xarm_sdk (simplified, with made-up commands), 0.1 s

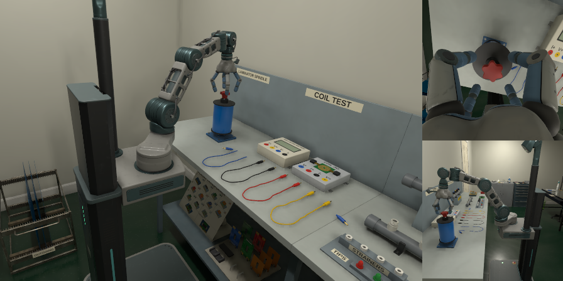R 592 257 286, 8 2 -100, -49 -87 -5, 92, tips 0 -56 157, 55 0 157, 0 55 157, -55 0 157. Base. Camera -338 -925 649, 54 74 -41, 82 -56 7
arm.set_servo_cartesian([591.6, 256.6, 286.1, -177.0, -3.4, -29.5])
arm.set_gripper_position(489)
arm.move_thumb(0.0, -55.8, 157.1)
arm.move_index(55.2, 0.0, 157.5)
arm.move_middle(0.0, 55.5, 157.3)
arm.move_ring(-55.0, 0.0, 157.1)
base.move(0.0, 0.0, 0.0)

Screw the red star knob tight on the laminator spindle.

arm.set_servo_cartesian([590.8, 256.6, 276.9, -179.9, 0.1, -17.5])
arm.set_gripper_position(491)
arm.move_thumb(0.0, -56.0, 157.1)
arm.move_index(55.6, 0.0, 157.5)
arm.move_middle(0.0, 55.8, 157.3)
arm.move_ring(-55.3, 0.0, 157.2)
